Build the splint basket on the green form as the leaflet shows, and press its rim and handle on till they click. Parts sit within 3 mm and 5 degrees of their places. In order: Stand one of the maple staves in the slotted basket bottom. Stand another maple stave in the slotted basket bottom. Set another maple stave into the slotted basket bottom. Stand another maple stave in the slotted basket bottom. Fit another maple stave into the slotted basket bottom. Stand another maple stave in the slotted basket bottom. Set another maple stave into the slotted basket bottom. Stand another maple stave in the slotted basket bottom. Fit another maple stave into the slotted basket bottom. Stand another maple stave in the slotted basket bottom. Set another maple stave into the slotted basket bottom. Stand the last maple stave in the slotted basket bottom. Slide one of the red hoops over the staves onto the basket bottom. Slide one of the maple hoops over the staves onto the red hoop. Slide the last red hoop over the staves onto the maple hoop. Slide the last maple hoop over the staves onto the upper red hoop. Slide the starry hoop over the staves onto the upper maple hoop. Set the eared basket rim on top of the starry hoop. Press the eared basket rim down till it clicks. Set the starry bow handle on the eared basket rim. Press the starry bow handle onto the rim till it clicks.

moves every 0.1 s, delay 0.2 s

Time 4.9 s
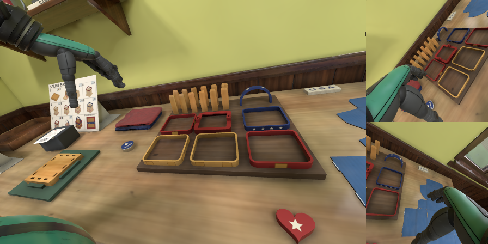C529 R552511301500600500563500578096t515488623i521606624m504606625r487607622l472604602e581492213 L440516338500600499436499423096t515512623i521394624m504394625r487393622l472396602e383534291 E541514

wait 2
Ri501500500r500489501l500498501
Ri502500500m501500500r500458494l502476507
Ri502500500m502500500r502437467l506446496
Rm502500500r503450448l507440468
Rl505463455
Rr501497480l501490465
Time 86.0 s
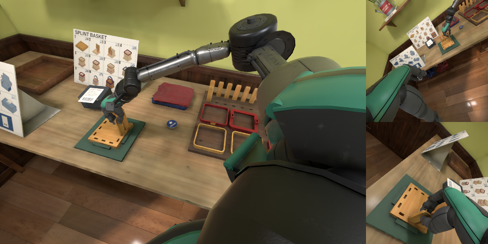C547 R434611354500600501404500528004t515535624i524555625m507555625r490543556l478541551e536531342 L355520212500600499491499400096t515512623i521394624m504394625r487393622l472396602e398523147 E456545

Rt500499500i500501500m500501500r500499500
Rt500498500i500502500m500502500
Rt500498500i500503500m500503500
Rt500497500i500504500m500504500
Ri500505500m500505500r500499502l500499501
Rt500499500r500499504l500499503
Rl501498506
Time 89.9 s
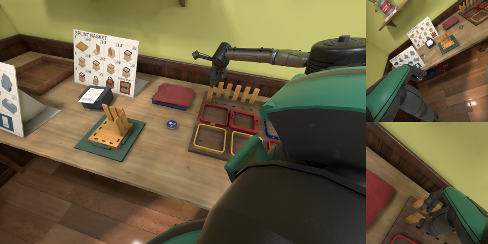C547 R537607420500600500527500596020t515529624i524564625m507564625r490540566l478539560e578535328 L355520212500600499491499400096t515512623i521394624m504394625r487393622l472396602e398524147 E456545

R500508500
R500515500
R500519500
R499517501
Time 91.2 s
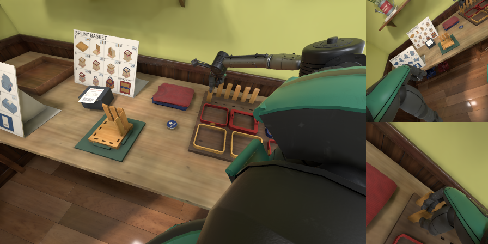C547 R537615420500600500527500596013t515533624i524560625m507560625r490540566l478539560e576536330 L355520212500600499491499400096t515512623i521394624m504394625r487393622l472396602e398524147 E456545

Rt500503500i499495500m499495500
Rt500499500m499497500
Rt500506498i499497498m499498498r500500499l501500499
Rt501513496i499496498m500496497r500500497l501500497
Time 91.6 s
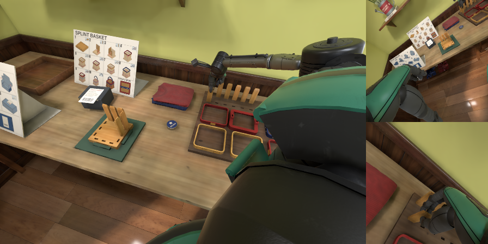C547 R537615420500600500527500596006t515534624i524555626m507555626r490540566l478539560e576536330 L355520212500600499491499400096t515512623i521394624m504394625r487393622l472396602e398524147 E456545

R500498500t502519493i499494497m500494496
R500491500t502516494r500500497l501500497
R499481498500500501500i498492497m499492497r500500497l501500497
R498469492r500500497
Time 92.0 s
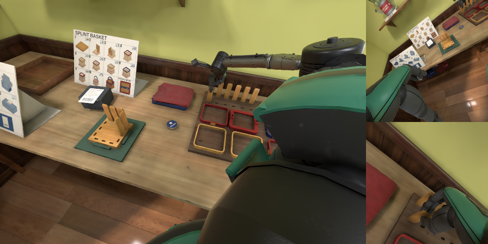C547 R537615420500600500527500596003t515536624i524554625m506555625r490540564l479539558e576536329 L355520212500600499491499400096t515512623i521394624m504394625r487393622l472396602e398524147 E456545

R494463483500499500500r500500497l500500498
R484469472500494500500t501515495r500500497l500500498
R472481465500489500500
R464492464499485500500r500501498l500501498
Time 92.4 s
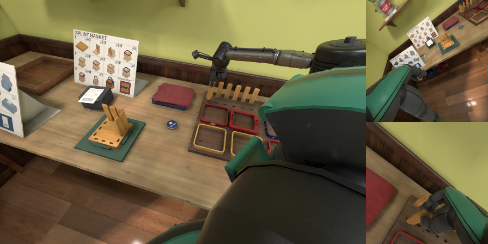C547 R536604416500600500526500596003t515537623i524555625m506554625r490540560l479539555e581534326 L355520212500600499491499400096t515512623i521394624m504394625r487393622l472396602e398524147 E456545

R459498466499482500500
R458501467499480500500
R458501468500479500500r499501499l500501499
R458501468500480501500
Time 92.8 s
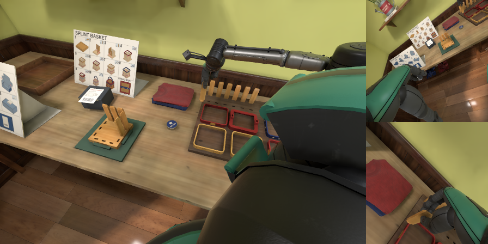C547 R522599402500600500507500600003t515536624i524554625m506554625r491540557l479540552e585534322 L355520212500600499491499400096t515512623i521394624m504394625r487393622l472396602e398524147 E456545

R458501468500480501500
R458501468500480500500m500492496r500502499l500501499
R458500468500480500500
R458500468500480500500
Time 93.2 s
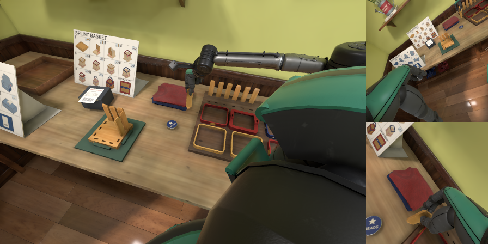C547 R505599389500600501477499597003t515536624i524554625m506554625r490541557l478541551e584534323 L355520212500600499491499400096t515512623i521394624m504394625r487393622l472396602e398524147 E456545

R458501468499480501500
R458501468500480501500
R459500468500480500500e482497514
R459500468500480500500e479495514
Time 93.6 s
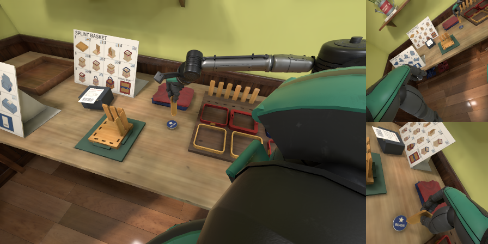C547 R487600375500600501450499587003t515536624i524554625m507554625r490543556l478542551e580535327 L355520212500600499491499400096t515512623i521394624m504394625r487393622l472396602e398524147 E456545

R458499469500480501500e477496514
R459501468500481500500e475499514
R459501468500481500500e472499514
R458501468500480501500e468496514
